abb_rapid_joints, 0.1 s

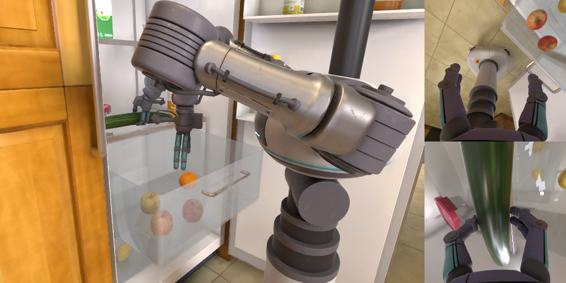R joints 123 9 -19 70 -3 -16 -152, 498 -372 792, 53 -35 -78, -58 52 -63, 35, tips 0 -23 95, 8 24 97, -8 24 97. L joints 112 4 76 99 110 75 -1, 273 -41 789, 0 0 -100, 0 -100 0, 83, tips 0 50 96, 8 -49 97, -8 -49 97. Torso joints 145. Camera 173 512 1003, 7 -95 -30, -100 -9 4
T_ROB_R: MoveAbsJ [122.9,9.4,-19.1,69.6,-2.7,-15.9,-151.9], vmax, fine, tool0;
T_ROB_R: g_MoveTo 35.3;
T_ROB_R: Set_thumb [0.0,-23.0,95.4];
T_ROB_R: Set_index [7.6,23.5,96.6];
T_ROB_R: Set_middle [-7.6,23.5,96.8];
T_ROB_L: MoveAbsJ [111.6,3.8,75.8,98.5,110.1,75.1,-0.5], vmax, fine, tool0;
T_ROB_L: g_MoveTo 83.2;
T_ROB_L: Set_thumb [0.0,50.0,96.0];
T_ROB_L: Set_index [7.6,-49.3,96.7];
T_ROB_L: Set_middle [-7.6,-49.3,96.7];
Set_torso [144.9];

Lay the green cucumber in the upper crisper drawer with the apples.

T_ROB_R: MoveAbsJ [129.4,9.1,-20.5,85.0,-1.8,-12.4,-148.4], vmax, fine, tool0;
T_ROB_R: g_MoveTo 20.7;
T_ROB_R: Set_thumb [0.0,1.4,85.7];
T_ROB_R: Set_index [7.6,2.5,90.3];
T_ROB_R: Set_middle [-7.6,2.2,90.7];
T_ROB_L: MoveAbsJ [111.6,3.8,75.8,98.6,110.1,75.1,-0.5], vmax, fine, tool0;
